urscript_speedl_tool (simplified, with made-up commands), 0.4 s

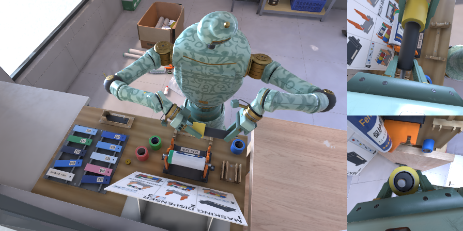R 84 749 438, 80 44 -41, 22 42 88, 59. L 195 745 412, -56 79 -23, 22 42 88, 36. Base. Camera 956, -3 82 57, 100 3 0

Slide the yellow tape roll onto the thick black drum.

right: speedl(in_tool([-0.001, -0.001, 0.001, -0.01, -0.01, -0.01]), a=5)
right: rq_move(84)
left: speedl(in_tool([0.000, 0.000, 0.000, 0.00, 0.00, 0.00]), a=5)
left: rq_move(194)
set_base([0.000, 0.000, 0.000])
